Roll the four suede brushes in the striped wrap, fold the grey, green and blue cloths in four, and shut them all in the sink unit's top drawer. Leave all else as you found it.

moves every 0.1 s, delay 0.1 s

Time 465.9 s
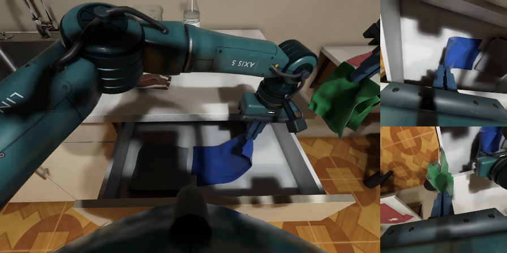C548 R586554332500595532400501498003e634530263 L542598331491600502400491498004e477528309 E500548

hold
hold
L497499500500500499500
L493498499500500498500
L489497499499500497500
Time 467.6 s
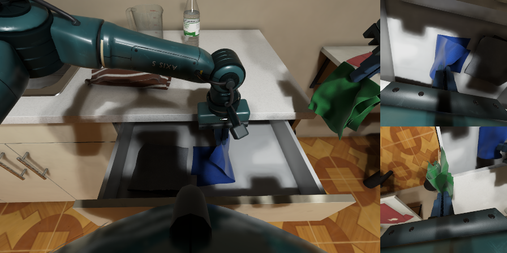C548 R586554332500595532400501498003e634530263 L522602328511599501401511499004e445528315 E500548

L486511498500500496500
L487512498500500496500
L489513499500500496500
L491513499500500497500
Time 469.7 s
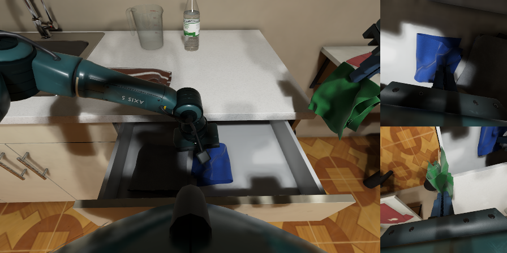C548 R586554332500595532400501498003e634530263 L512620326520598501402520499004e433538315 E500548

L499502500
hold
hold
L500500500500500499508
L499500500
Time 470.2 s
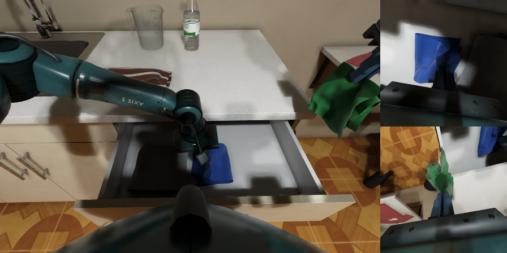C548 R586554332500595532400501498003e634530263 L512621326521598501402521499005e432538315 E500548

L499500500500500500510
L498500500500500500504
hold
L498500501500500500504
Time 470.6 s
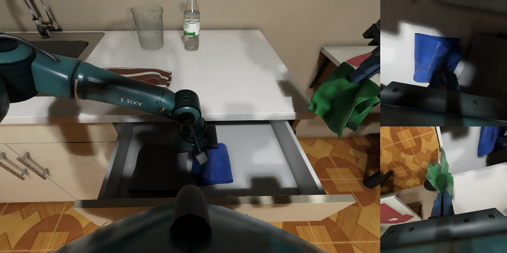C548 R586554332500595532400501498003e634530263 L511621326521598501402521499008e431538315 E500548

L497499500500500500512
L497499500
L497500500500500500505
L498500500
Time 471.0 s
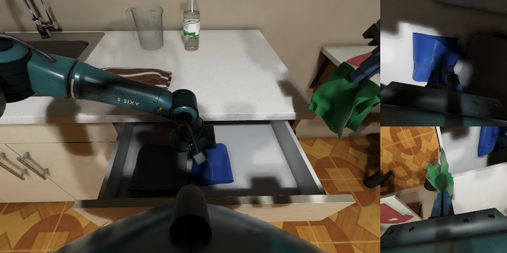C548 R586554332500595532400501498003e634530263 L510621326521598501402521499024e430538314 E500548

L498500500
hold
L498500500
hold
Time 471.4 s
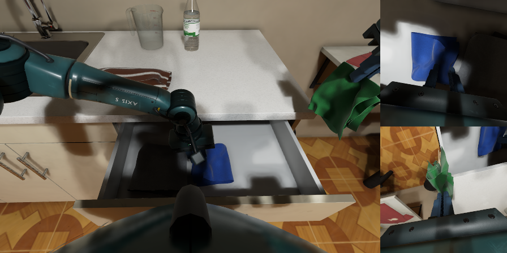C548 R586554332500595532400501498003e634530263 L509621326521598501402521499025e429538314 E500548

L500500500500500500503
hold
hold
hold
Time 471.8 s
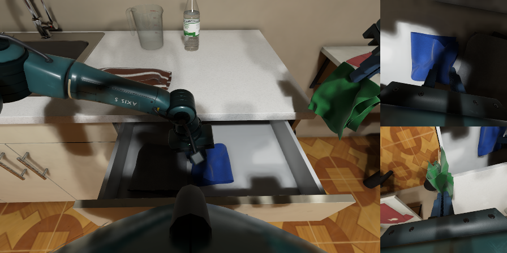C548 R586554332500595532400501498003e634530263 L509621326521598501402521499028e429538314 E500548

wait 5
L500497500
L499495500
L498493500
L498491500500500500503
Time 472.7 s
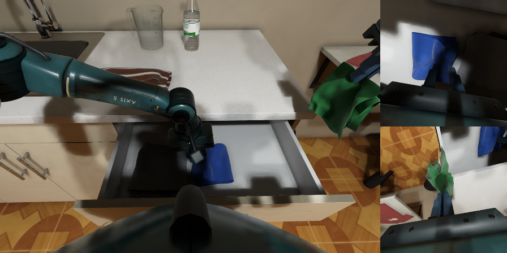C548 R586554332500595532400501498003e634530263 L508619326521598501402521499028e429537314 E500548

L499490500
L499490500
L498488500
L497487500
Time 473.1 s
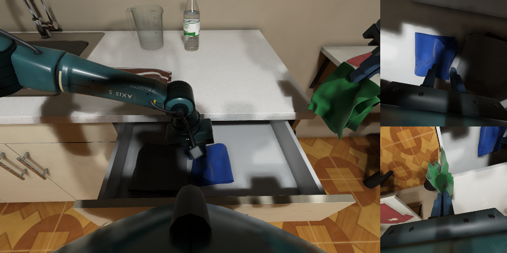C548 R586554332500595532400501498003e634530263 L508614326521598502402521499031e427534313 E500548

L497485499500500501500
L497483499500499501503
L495478499501498501500
L494475498501498502500e496481496
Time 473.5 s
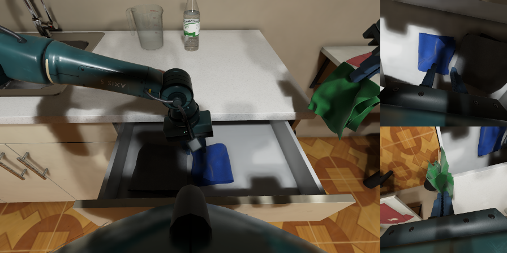C548 R586554332500595532400501498003e634530263 L506606326520598502402520497034e425529312 E500548

L493472499500498503500e496479495
L493472499500498503500
L493473499501498502500
L494475498501498502500
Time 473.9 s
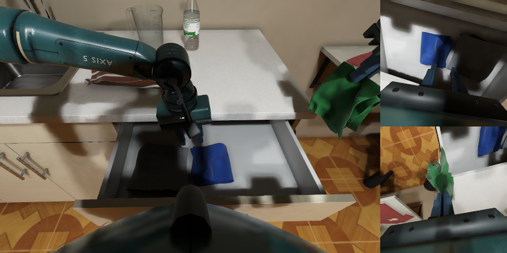C548 R586554332500595532400501498003e634530263 L503592325516599504402516494034e423521310 E500548

L495480498500498502500
L496486499500498502500
L498492500
hold
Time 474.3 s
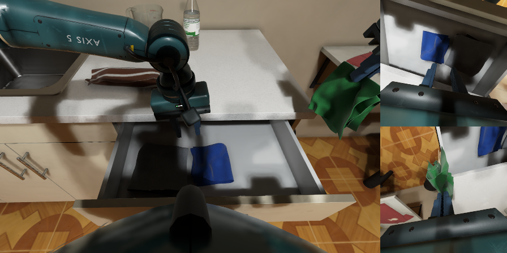C548 R586554332500595532400501498003e634530263 L501586325514599505401514492034e422517309 E500548

hold
hold
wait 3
R500499500e500494498 L500498500
R500494500e500491498 L500494500e501492500
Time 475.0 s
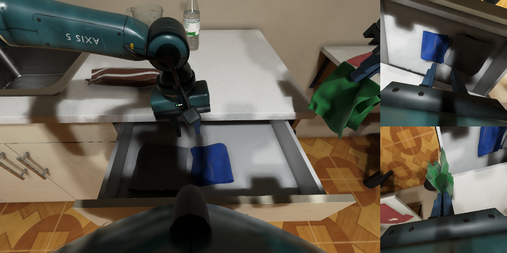C548 R586554332500595532400501498003e634530263 L501586325514599505401514492034e422517308 E500548

R500487500e500487499 L500488500e501486500
R500482500e500483500 L500482500e500481500
R500477500e500479500 L500476500e500478500
R500473500e499477501 L500472500e499476499
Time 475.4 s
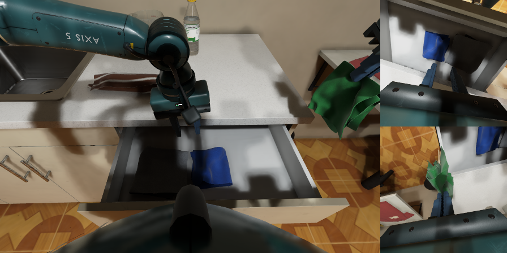C548 R586553332500595532400501498003e634531263 L501585325514599505401514492034e422518308 E500548

R500475500e500478501 L500475500e500478499
R500481500e500481499 L500482500e500481500
R500482500e500481499 L500483500e500482500
R500482500e500482500 L500483500e500482500
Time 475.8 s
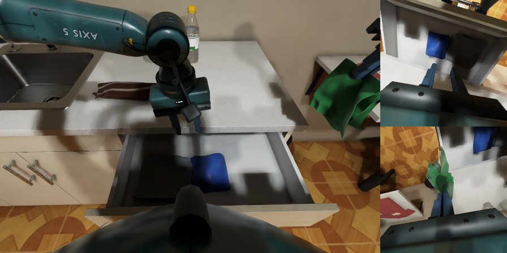C548 R586552332500595532400501498003e633529263 L501585325514599505401514492034e422516308 E500548

R499482500e500482500 L500482500e500482500
R499484500e500483500 L500483500e500483500
R500484500e500484500 L500484500e500484500
R500484500e501484499 L500484500e500484501
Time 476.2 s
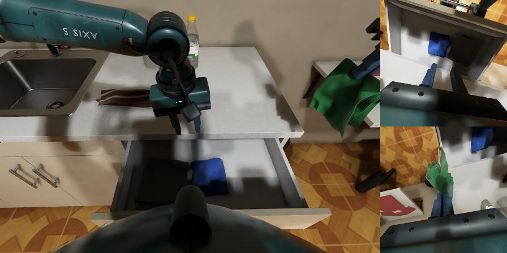C548 R586552332500595532400501498003e633529263 L501585325514599505401514492034e422516308 E500548

R500481500e500481499 L500481500e500481501
R500481500e501480499 L500481500e500480500
R500485500e501482498 L500486500e501482501
R500493500e501490498 L500493500e501490501
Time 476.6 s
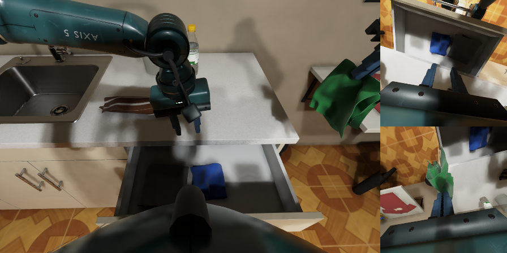C548 R586553333500595532400501498003e634529263 L501586325514599505401514492034e422516308 E500548

hold
hold
hold
hold
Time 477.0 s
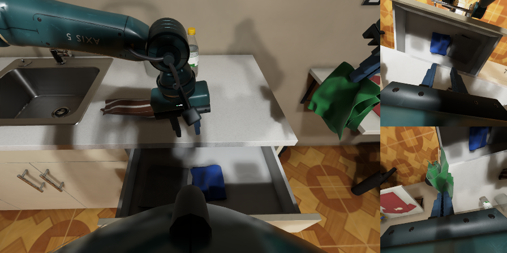C548 R586554332500595532400501498003e634530263 L501587325514599505401514492034e422517308 E500548

hold
R497499502500502500500 L498498502499497498503
R493498503500505500500 L495496504497495496500
R490497505500507500500 L492495505495494494500
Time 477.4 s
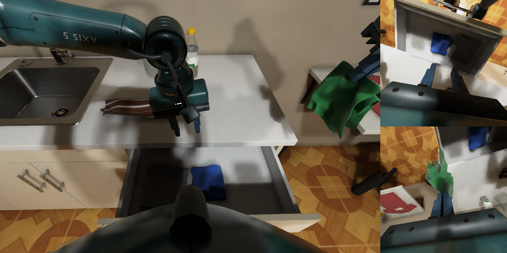C548 R585554333501595532400501502003e633529265 L500586326517599503402517488037e419517308 E500548

R489497506500507500500 L491494506494492493500
R487497507500508501500 L491493507493491493500
R486496507500510501500 L491492508493490492500
R485496507500510500500 L491492509493489491503
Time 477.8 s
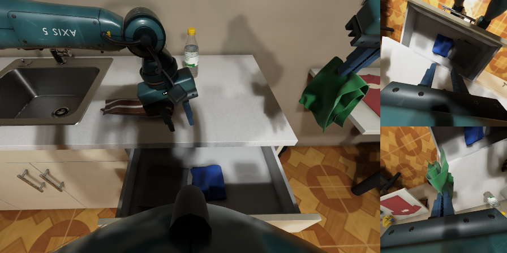C548 R579552336505595532401500515003e629526271 L496582329528596497407526473037e411521305 E500548

R485496508500510500500 L491492509492489491500
R485496508500510500500 L492492508492490491500
R486496508500510500500 L492492508493490492500
R486496508500510500500 L493492508493490492500
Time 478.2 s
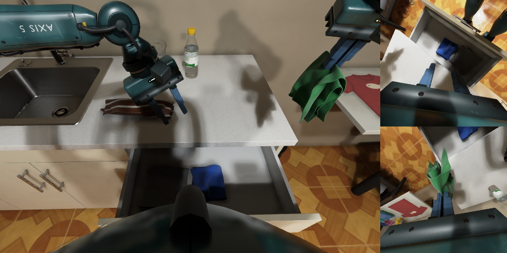C548 R573550339510595531405501530003e624522280 L492579332542591492417534455040e404525302 E500548

R485496507500510500500 L493491508493490491500
R485496507500510500500 L493492508492489491500
R485496508500510500500 L493492508492489491500
R485496509500510500500 L494491509492489491500
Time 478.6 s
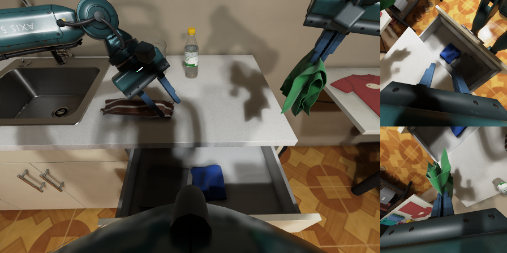C548 R565548343516595528411501546003e618519287 L489575336557582490433538436040e398529298 E500548

R485497508500511500500e484488513 L495492509492489491500
R485497507500510500500e484485510 L497491509492490491500
R485495508501510501500e483484509 L499491508492490491500
R485496508500511501500e482486510 L500492508493489491500
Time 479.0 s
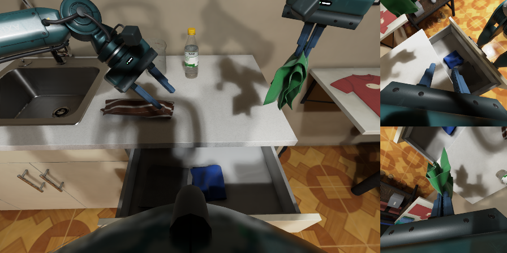C548 R559547346519595526419500558003e610513292 L488571340568573490448538424040e394532296 E500548

R485496508500510500500e481486510 L501492509493489491500
R485496508500510500500e480485508 L501492509492489491500
R485496508500511500500e480487508 L501491508492489491500
R485496508501510500500e479491510 L501491508492489491500
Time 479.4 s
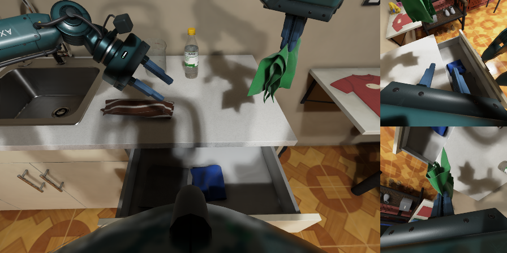C548 R553546350523595522430501571003e601507296 L488568344579562495467534412040e392535294 E500548

R485496508501510500500e479490508 L501492508493490491500
R485496508500510500500e478487505 L502492508493490492500
R485496508500510501500e478489506 L502492508492489492500
R486496507500510501500e479493507 L502492507493489491500
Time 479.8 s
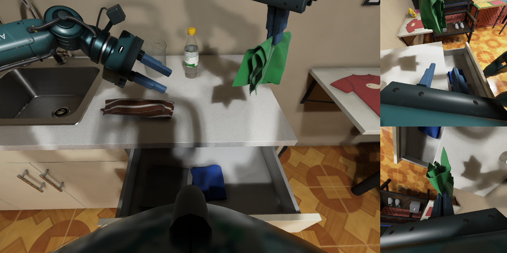C548 R546544353526595519441500581003e592502299 L489564347586550502486527405040e390537292 E500548

R486496507500510500500e478492506 L503492507493490491500
R485496508500510500500e476490504 L504492508492490491500
R485496509501510500500e475492504 L505491509492489491500
R485496508501510500500 L506491508493489491500
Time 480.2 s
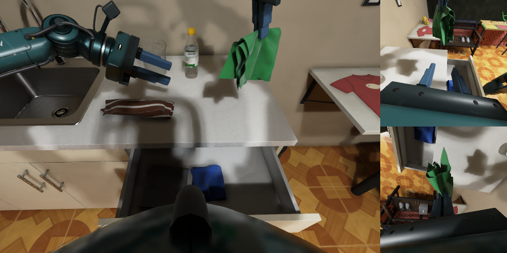C548 R539542357529595514455500589003e581499301 L490560351592539511505516401040e389539291 E500548

R486496507500510500500 L507492508493490492500
R487497507500509500500 L506493507493491492500
R488498507500508500500 L506494507494491493500
R490498505500506500500 L504494506495493494500
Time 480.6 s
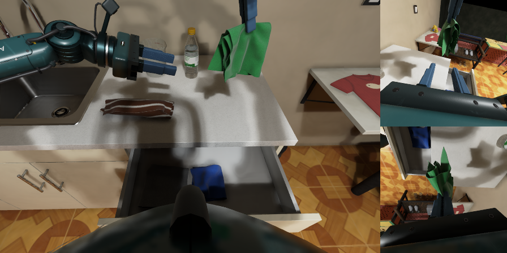C548 R533541360531595510468500595003e571499304 L493557354593529522521504402040e388540290 E500548

R493498503500505500500e487497501 L503495503497495496500
R497499502e492496499 L502498502498497498500
R499499501
hold
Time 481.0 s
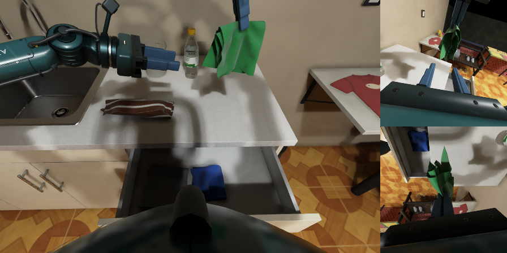C548 R531540361531595509472501596003e568498304 L494556355593526525526500403040e388540290 E500548

hold
hold
hold
hold
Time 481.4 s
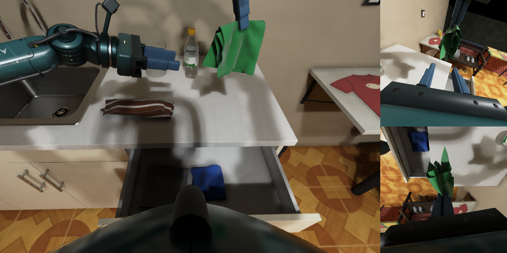C548 R531540361531595509472500596003e568498304 L494556355593526525526500403040e388540290 E500548

hold
hold
hold
hold
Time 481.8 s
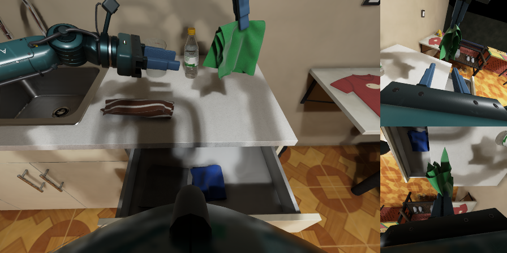C548 R531540361531595509472500596003e568498304 L494556355593526525526500403040e388540290 E500548

hold
L504501502500502499497
L508502505501503498495
L512504508501505497500e512508512
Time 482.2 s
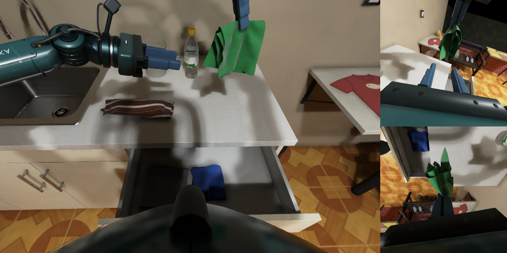C548 R531540361531595509472500596003e568498304 L496556357595524522523500403035e390542292 E500548

L513505510500506497496e516510515
L515505511500507497500
L515505511501506497500
L516505510501505497500
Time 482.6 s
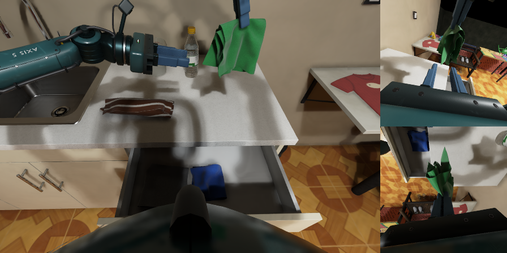C548 R531539361531595509472500596003e567498304 L502558361597520513514500401031e398546299 E500548

R500500500500501500500 L515504508501504497496
L514504506500503498500
L513503504
L512502502
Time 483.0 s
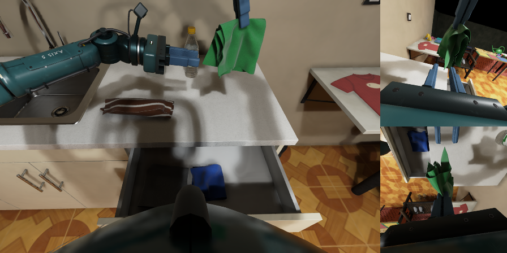C548 R531539361531595509473500596003e567498304 L508559364598517509509500400027e405550303 E500548

L512502501
L512503501
L512503501500500500497
L510502501
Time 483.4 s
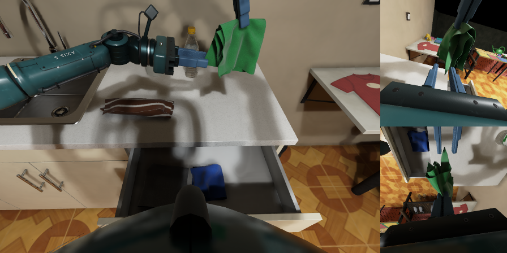C548 R531539361531595509473500596003e567498304 L513561365598517509509500400024e408550305 E500548

L509501500
L507501500
L506501500
hold
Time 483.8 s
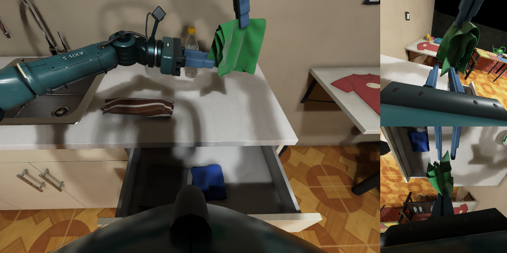C548 R531539361531595509473500596003e567498304 L517561365598517509509500400024e411551307 E500548

L501500500
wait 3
L501500501500500500497
L502500501500500500495
L503500501
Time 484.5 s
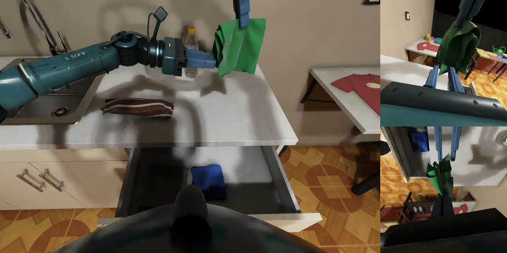C548 R531539361531595509473500596003e567498304 L517561365598517509509500400019e411551307 E500548

L503500502500500500497
L502500502
L502500501
hold
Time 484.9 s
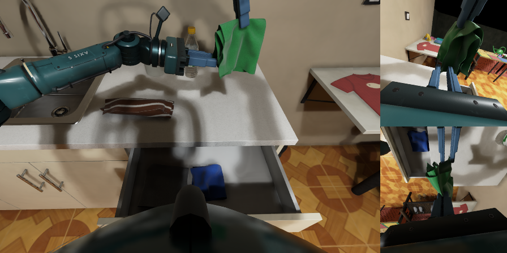C548 R531539361531595509473500596003e567498304 L518561366598517509509500400016e412551308 E500548

hold
hold
L500500500500500500494
hold
L500500500500500500494
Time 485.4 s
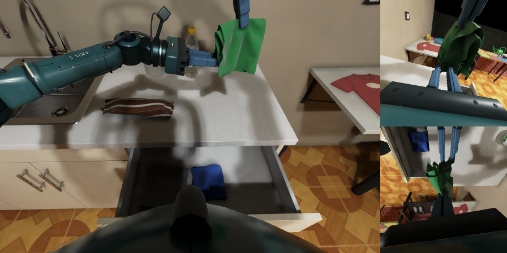C548 R531539361531595509473500596003e567498304 L519561366598517509509500400010e413551308 E500548

L500500500500500500497
hold
L500500500500500500497
hold
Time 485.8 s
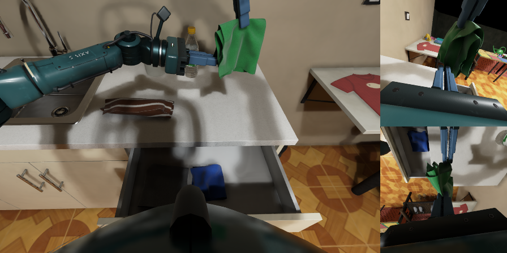C548 R531539361531595509473500596003e567498304 L519561366598517509509500400001e413551308 E500548

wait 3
L500500500500500500504
R501500500 L500499500500500501500
R503501500500502500500 L499496500501500504500
R506501501500503500500 L498492499501500507500
R508501501500504500500 L496490499501500509500
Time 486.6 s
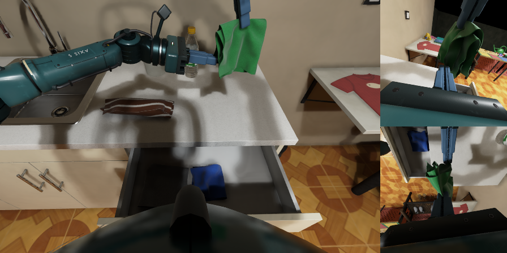C548 R532539361531595508474500597003e568498304 L518560366597521509509501400001e412546308 E500548

R509501501500505500500 L496487499501500511500
R510501501500506500500 L496485499501499512500
R510501501500506500500 L496485499500499512500e502464499
R510501501500506500500 L496486499500500512500e504465498
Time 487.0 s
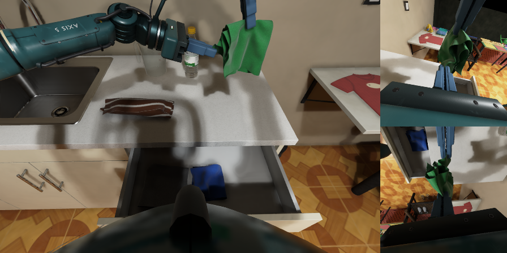C548 R536540362532595505482501598003e570498304 L517554365593537510510503401001e412532308 E500548

R509502502500505500500 L496487500501500511500
R507502501500504500500 L496490500501499508500
R505500501500503500500 L497492500501499506500
hold
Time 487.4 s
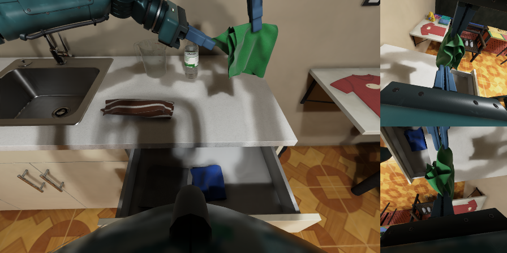C548 R540542362532595503489501599003e572499304 L515549365586550511510506401001e414523307 E500548

R500500500
hold
hold
hold
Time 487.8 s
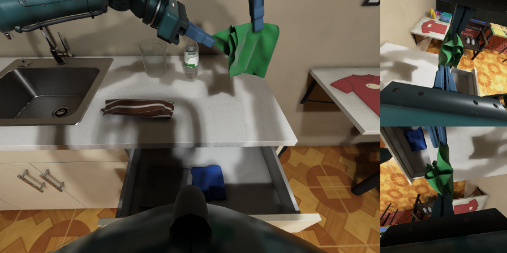C548 R540542362532595503489501599003e572499304 L515549365585551511510506401001e414522307 E500548

hold
hold
hold
hold
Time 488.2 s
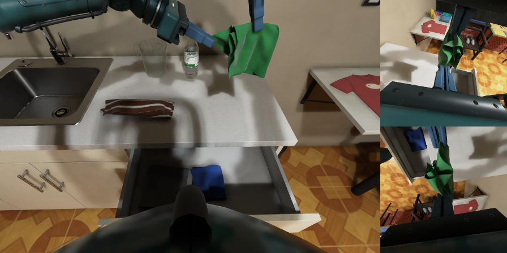C548 R540542362532595503489501599003e571499304 L515549365585551511510506401001e414523307 E500548

R501500500500500501510 L500499500500500501500
R502500500500500502508 L499497500500500502500
R502500500500501503500 L500496499500500504500
R502500500500501504507 L500496499500500504500
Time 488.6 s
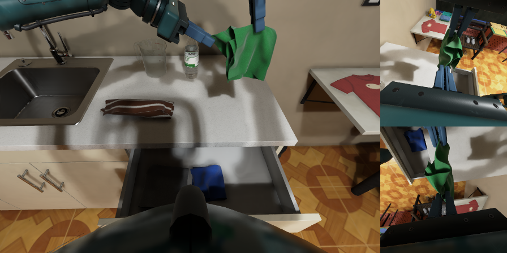C548 R541542362530595503489500599011e573500304 L515548365584553511510506401001e415521307 E500548

R503500500500500505500 L499495500500500505500
R504500500500500505506 L499495500501500505500
R504500500499500506500 L499495499501500506500
R505500500499500507504 L499494499500500506500
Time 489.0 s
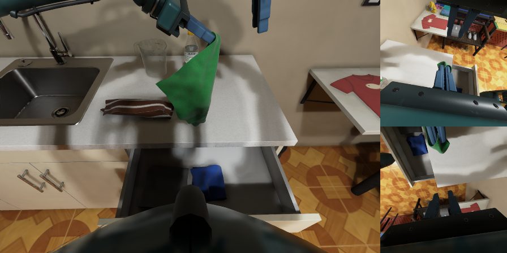C548 R542542362523597503490500599023e577500304 L515546365580559511509507401001e417516306 E500548

R509501500500501509500 L499493499500499508500
R513502499500501512504 L499493499501499510500
R518501499499501515500 L500492499501500511500
R521501500499501516503 L500492499501500512500
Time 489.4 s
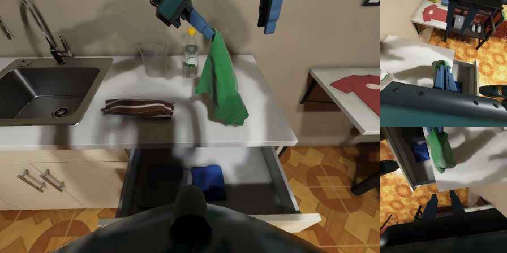C548 R548542362504600501491499600031e588503301 L514543364570570512508509401001e422509305 E500548

R520502501500500517500 L499492499501499513500
R519502500499500518500 L499492499501499513500
R516502500499501518500 L499493499501500512500
R512503500499501517503 L499493500501500511500
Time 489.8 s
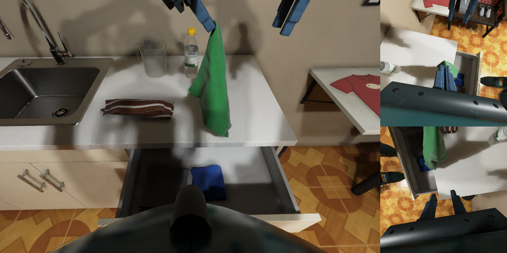C548 R555543362480598500492498600034e601510298 L514540364557581513507511401001e430501304 E500548

R510506500499501516500 L498494500501499511500
R510509500500501516500 L499494499501499510500
R510512500500501516500 L499494499501500510500
R509514501499501516500 L499494499501500510500
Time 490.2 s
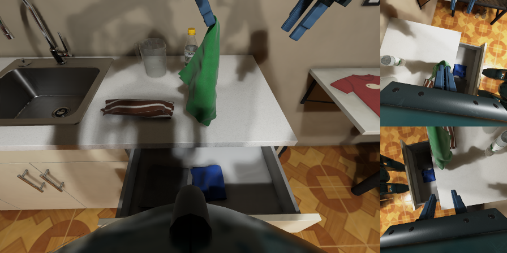C548 R560547362454589500495498600037e611518294 L513536363541590515506514401001e438497303 E500548

R506515501499501516500 L499496500500499509500e519491495
R505516500499501516503 L499496500500499509500
R503515499500501516500e513517492 L499496499501500509500
R501515500500501515500 L499496499501500509500
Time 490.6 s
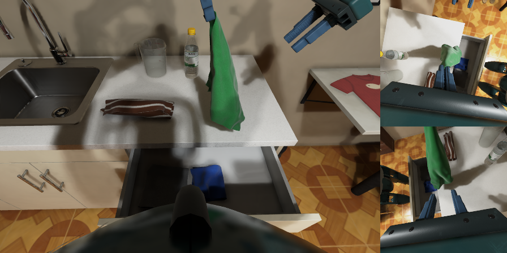C548 R563553362436577499496498600040e617526291 L513535363530594515505514401001e446494301 E500548

R498515500499500515500 L499496499501500509500
R496516499499500516500 L500497500501500509500
R495516499499501516500 L500497500501500509500
R494517499500501516503 L500497499501499510500
